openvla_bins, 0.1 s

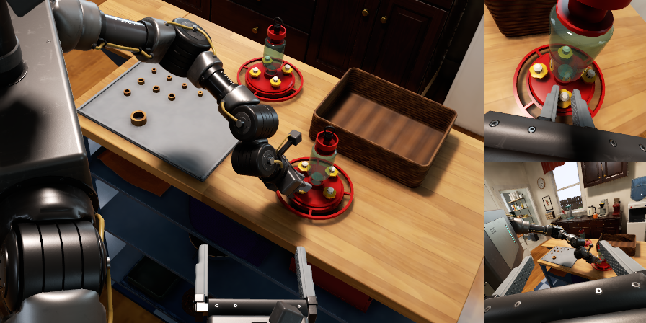R 13 120 714, -4 -70 72, 100 3 8, 110. L 144 50 1369, 57 26 78, 46 68 -57, 21. Camera 1985, 7 -67 -74

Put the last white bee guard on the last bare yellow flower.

128 128 128 128 128 128 255 127 128 126 128 128 128 66
